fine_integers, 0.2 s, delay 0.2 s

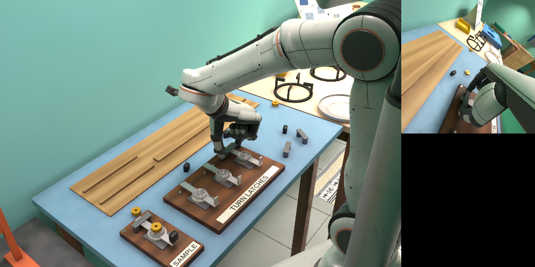R 517 38 40, 0 0 -100, 36 -93 0, 27, tips 20 33 176, 22 99 178, 9 64 89, -14 61 80, -31 59 73. Base. Camera -288 490 736, 75 -34 -57, -44 -90 -4
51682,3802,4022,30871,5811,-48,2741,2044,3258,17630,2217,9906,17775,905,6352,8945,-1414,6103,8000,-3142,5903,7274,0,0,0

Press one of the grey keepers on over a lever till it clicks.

51721,3786,2781,30848,5901,-49,1259,2548,7248,16333,2721,6219,16512,903,6352,8925,-1439,6078,8032,-3108,5901,7226,5,-2,1
